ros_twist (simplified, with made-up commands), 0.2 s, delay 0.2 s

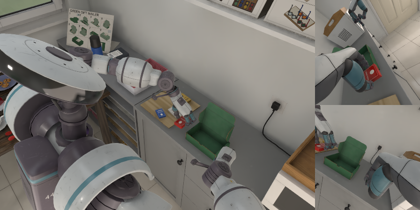R 561 -190 957, 27 18 -95, 94 15 30, 0, tips 30 54 100, 26 60 154, 9 54 93. L 642 142 919, 19 7 -98, -12 99 5, 47, tips 22 -24 153, 30 -91 154, 5 -91 154. Base. Camera -77 -515 1958, 46 56 -69, 77 -64 -1

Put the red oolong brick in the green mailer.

right_twist: {linear: {x: 0.000, y: 0.000, z: 0.000}, angular: {x: 0.00, y: 0.00, z: 0.00}}
right_gripper: {position: 0.000}
right_thumb: {thumb_x: 0.000, thumb_y: 0.000, thumb_z: 0.000}
right_index: {index_x: 0.000, index_y: 0.000, index_z: 0.000}
right_middle: {middle_x: 0.000, middle_y: 0.000, middle_z: 0.000}
left_twist: {linear: {x: 0.047, y: -0.161, z: -0.018}, angular: {x: -0.03, y: -0.02, z: -0.10}}
left_gripper: {position: 0.032}
left_thumb: {thumb_x: 0.000, thumb_y: 0.000, thumb_z: 0.000}
left_index: {index_x: 0.000, index_y: 0.000, index_z: 0.000}
left_middle: {middle_x: 0.000, middle_y: 0.000, middle_z: 0.000}
cmd_vel: {linear: {x: 0.000, y: 0.000}, angular: {z: 0.00}}
